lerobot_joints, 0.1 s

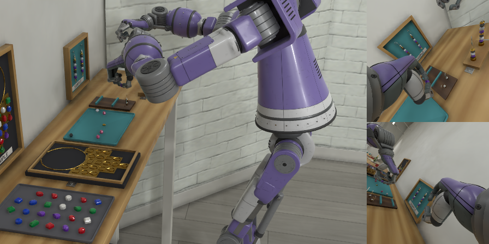R joints 62 27 -27 52 113 -66 -79, 614 -134 155, 26 62 -74, 30 68 67, 8, tips 17 31 106, 18 64 108, 6 43 74, -10 40 66. L joints 66 42 -66 109 38 -70 47, 495 99 82, 1 0 -100, -96 28 -1, 1, tips 18 -35 106, 18 -58 107, 6 -44 68, -10 -42 61. Torso joints 518. Base. Camera -265 1495 729, 32 -84 -44, -93 -37 4
{"right_j1.pos": 62.4, "right_j2.pos": 27.2, "right_j3.pos": -26.5, "right_j4.pos": 52.2, "right_j5.pos": 113.0, "right_j6.pos": -66.5, "right_j7.pos": -79.3, "right_grip.pos": 8, "right_thumb_x.pos": 17.4, "right_thumb_y.pos": 30.8, "right_thumb_z.pos": 106.2, "right_index_x.pos": 17.8, "right_index_y.pos": 63.9, "right_index_z.pos": 108.0, "right_middle_x.pos": 6.2, "right_middle_y.pos": 43.2, "right_middle_z.pos": 74.3, "right_ring_x.pos": -10.0, "right_ring_y.pos": 40.3, "right_ring_z.pos": 66.0, "left_j1.pos": 66.3, "left_j2.pos": 41.7, "left_j3.pos": -65.9, "left_j4.pos": 109.4, "left_j5.pos": 37.9, "left_j6.pos": -70.2, "left_j7.pos": 47.4, "left_grip.pos": 1, "left_thumb_x.pos": 17.9, "left_thumb_y.pos": -34.6, "left_thumb_z.pos": 106.0, "left_index_x.pos": 18.4, "left_index_y.pos": -57.7, "left_index_z.pos": 107.4, "left_middle_x.pos": 6.0, "left_middle_y.pos": -44.0, "left_middle_z.pos": 68.4, "left_ring_x.pos": -9.7, "left_ring_y.pos": -41.6, "left_ring_z.pos": 60.7, "t1.pos": 518.2, "forward.pos": 0.0, "left.pos": 0.0, "turn_left.pos": 0.0}

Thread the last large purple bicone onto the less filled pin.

{"right_j1.pos": 62.3, "right_j2.pos": 27.0, "right_j3.pos": -26.5, "right_j4.pos": 51.7, "right_j5.pos": 113.1, "right_j6.pos": -66.6, "right_j7.pos": -79.6, "right_grip.pos": 8, "right_thumb_x.pos": 17.4, "right_thumb_y.pos": 30.0, "right_thumb_z.pos": 105.9, "right_index_x.pos": 17.7, "right_index_y.pos": 63.8, "right_index_z.pos": 108.0, "right_middle_x.pos": 6.1, "right_middle_y.pos": 43.3, "right_middle_z.pos": 74.5, "right_ring_x.pos": -9.9, "right_ring_y.pos": 40.1, "right_ring_z.pos": 66.6, "left_j1.pos": 69.4, "left_j2.pos": 33.1, "left_j3.pos": -67.7, "left_j4.pos": 109.7, "left_j5.pos": 33.7, "left_j6.pos": -80.7, "left_j7.pos": 57.5, "left_grip.pos": 0, "left_thumb_x.pos": 17.4, "left_thumb_y.pos": -36.0, "left_thumb_z.pos": 105.4, "left_index_x.pos": 18.2, "left_index_y.pos": -57.1, "left_index_z.pos": 106.8, "left_middle_x.pos": 5.9, "left_middle_y.pos": -44.1, "left_middle_z.pos": 68.4, "left_ring_x.pos": -9.7, "left_ring_y.pos": -41.6, "left_ring_z.pos": 60.6, "t1.pos": 519.1, "forward.pos": 0.0, "left.pos": 0.0, "turn_left.pos": 0.0}
